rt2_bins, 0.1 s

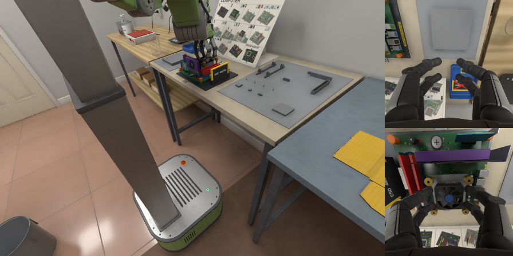R 409 137 875, 0 0 -100, 5 100 0, 60, tips 18 -38 146, 18 38 146, -18 38 146, -18 -37 146. L 460 398 952, 0 0 -100, 4 100 0, 28, tips 18 22 146, 18 -22 147, -18 -23 147, -18 22 146. Base. Camera -132 -549 1193, 37 65 -66, 80 -59 -13

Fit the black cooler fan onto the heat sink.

0 128 128 138 128 128 128 120 128 128 128 128 128 128 128 128 128 128 128 128 128 128 128 128 128 128 199 128 128 128 128 128 128 128 128 128 128 128 128 128 128 128
